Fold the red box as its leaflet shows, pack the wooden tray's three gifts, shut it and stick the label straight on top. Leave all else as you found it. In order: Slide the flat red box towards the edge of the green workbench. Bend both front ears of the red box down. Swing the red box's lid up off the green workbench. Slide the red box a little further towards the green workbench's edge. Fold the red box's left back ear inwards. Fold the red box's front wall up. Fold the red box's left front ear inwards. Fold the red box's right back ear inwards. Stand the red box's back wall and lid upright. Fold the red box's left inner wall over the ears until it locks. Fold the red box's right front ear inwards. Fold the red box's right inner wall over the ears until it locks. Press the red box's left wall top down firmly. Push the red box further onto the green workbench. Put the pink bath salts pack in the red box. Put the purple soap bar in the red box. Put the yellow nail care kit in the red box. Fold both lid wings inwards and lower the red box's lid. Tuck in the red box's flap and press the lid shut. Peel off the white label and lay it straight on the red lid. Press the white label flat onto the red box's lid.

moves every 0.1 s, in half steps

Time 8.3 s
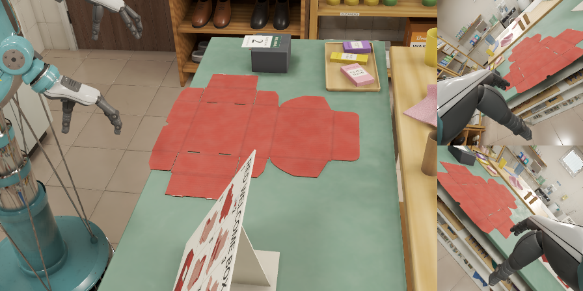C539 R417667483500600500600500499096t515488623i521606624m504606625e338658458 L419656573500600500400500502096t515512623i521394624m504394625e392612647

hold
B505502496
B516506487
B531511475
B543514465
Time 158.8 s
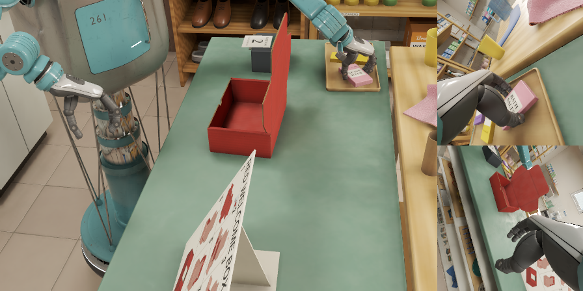C539 R420666479508597475596500529056t515511624i521582625m504582625e328642489 L585703583497598517405502470051t515488624i521422625m504422625e521637625

L506488498502498499500
L506472498
L494454502498502501500e511472524
L472444506493508508500
L432446513482522519500
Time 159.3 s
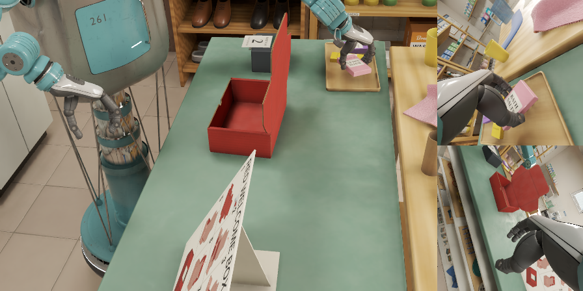C539 R420666479508597475596500529056t515511624i521582625m504582625e328642489 L582693583495599514404499473051t516488624i521422625m504422625e523632630

L399452519473534528500
L384452520477548530500
L384452512488560524500
L396460508499566518500
L408470507507566512500
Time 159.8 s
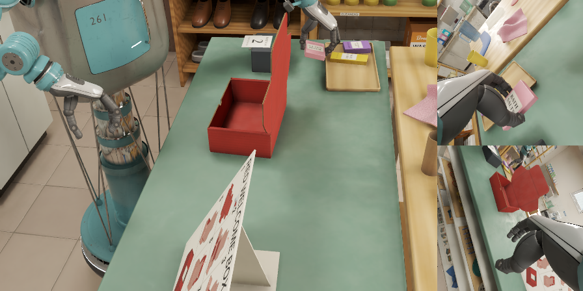C539 R420666479508597475596500529056t515511624i521582625m504582625e328642489 L553682587480597510405478522050t516488624i521422625m504422625e520623657

L409476506510566510500
L400478503512566509500
L390484498508566511500
L386490491505566514500
L395494477501568512500
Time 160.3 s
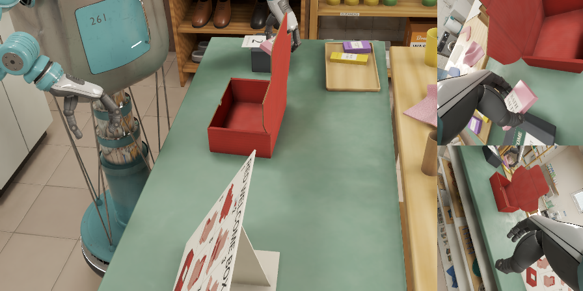C539 R420666479508597475596500529056t515511624i521582625m504582625e328642489 L526678587485595529436469570050t516488624i521422625m504422625e517619664

L413494458496568508500
L433496438488566504500e513510468
L448496424482564499500
L460496410477562492500
L467498397473560491500
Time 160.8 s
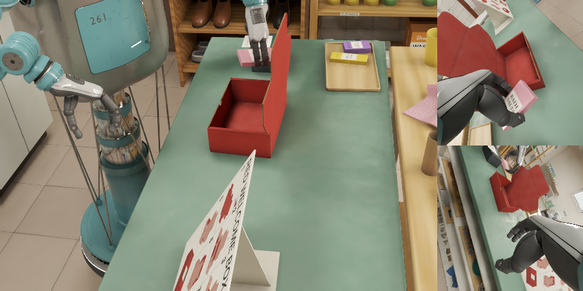C539 R420666479507597475596500529056t515511624i521582625m504582625e328642489 L512677568502598519486481597050t516488624i521422625m504422625e520623655

L469504383470560487500
L472510373465560484500t500477496m501509498
L478512394472546486500
L487510430483526490500
L493504465491512494500
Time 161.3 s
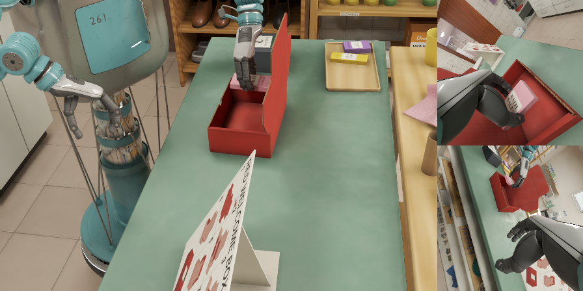C539 R420666479507597475596500529056t515511624i521582625m504582625e328642489 L507679541516599494525502597050t515488624i521422625m505422625e522632638

L499502488
hold
hold
hold
L504520499
L509546498e497510500
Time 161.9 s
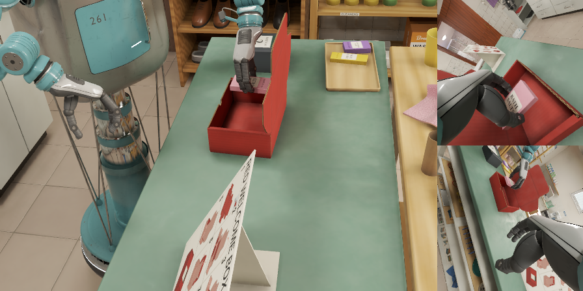C539 R420666479508597475596500529056t515511624i521582625m504582625e328642489 L507680541517598493525502597050t515488624i521422625m505422625e522633637

L507570500
L504582499
L500578500
L498564501t502477497i499514498
L500544500
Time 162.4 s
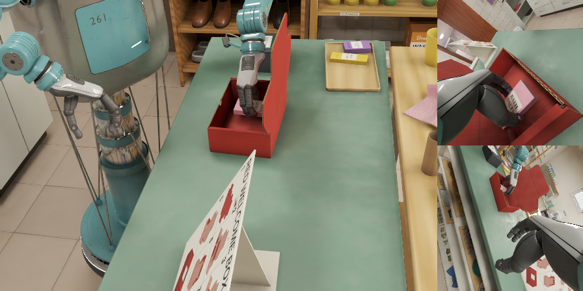C539 R420666479508597475596500529056t515511624i521582625m504582625e328642489 L508699541516598493525502597051t515488624i521423625m505422625e520640636

L501530502
L500516500
L498506501
hold
L500502500
hold
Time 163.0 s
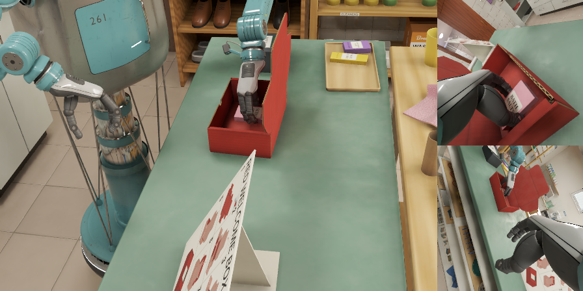C539 R420666479508597475596500529056t515511624i521582625m504582625e328642489 L508703541517598493525502597052t515489625i521422625m504422625e519642636

Lt501488499i500507499m500505499
Lt499500500i500501500m500501500
Lt500501500i500499500m500499500
Lt500501500i500498500m500498500
Lt500501500i500498500m500497500
Lt500502500i500497500m500497500
Lt501508500i500491500m500492500
Lt501515499i500486500m500487500
Lt501522498i500484500m500484500
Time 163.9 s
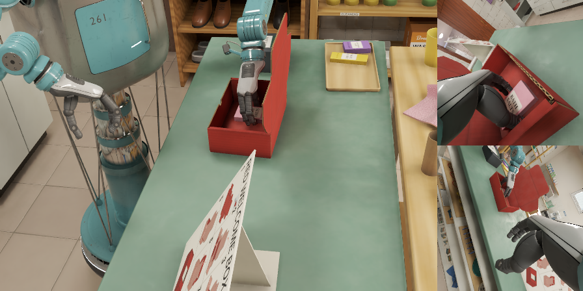C539 R420666479508597475596500529056t515511624i521582625m504582625e328642489 L508703541517598493525502597070t515497624i521411626m504412626e519642636

Lt501523496i500484499m500483500
Lt500512498i500489499m500487500
Lt500501500
hold
Lt500497501
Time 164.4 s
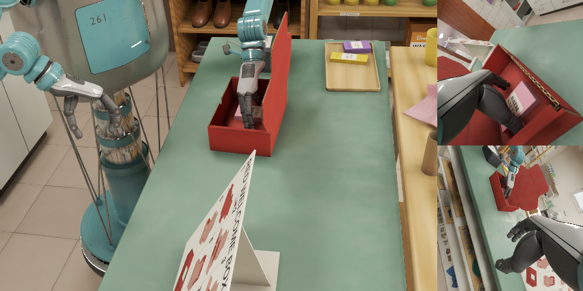C539 R420666479508597475596500529056t515511624i521582625m504582625e328642489 L508704541517598493525502597096t515514622i521396625m504394626e519642636

hold
L500498500t500499500
L500478500
L500446497498502501500
L498416494
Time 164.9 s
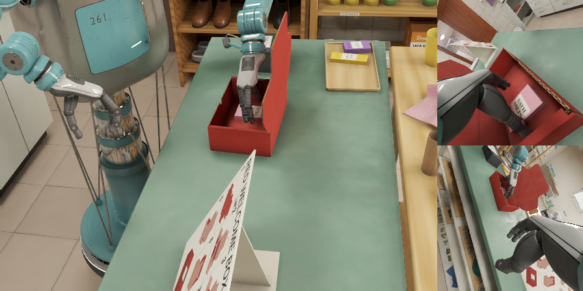C539 R420666479508597475596500529056t515511624i521582625m504582625e328642489 L508696540516598492526503596096t515513623i521396625m504393626e520640637

L497396490498502501500
L502400513510494497500
L515424559532480489500
L525452596546466485500e511450512
L530472610549456485500i500498499e508458514
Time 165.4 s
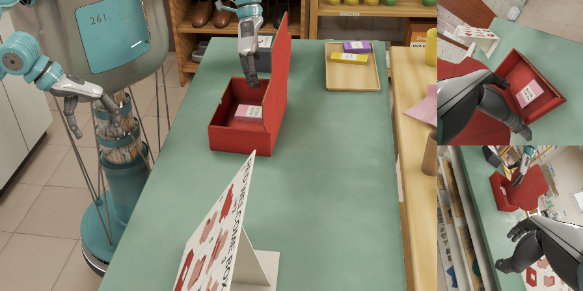C539 R420666479508597475596500529056t515511624i521582625m504582625e328642489 L511676554523596517509480598096t515513623i521396625m504393626e523628638

L536488611548450487500e505470516
L540500610545448486500
L546504608540446483500
L553506603532444479500
L567508595522440476500
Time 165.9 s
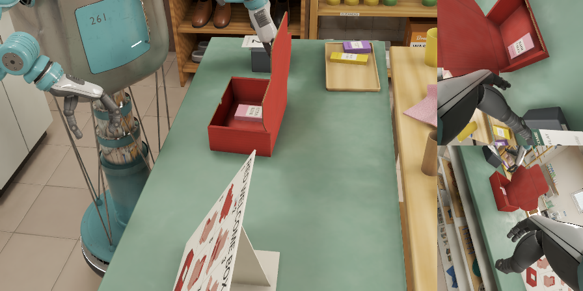C539 R420666479508597475596500529056t515511624i521582625m504582625e328642489 L523675584517580557460453578096t515513623i521399626m504393626e523623645

L582510588513440470500
L599512581503442465500
L611514577494444462500
L621514574485446464500
L625516573477448467500
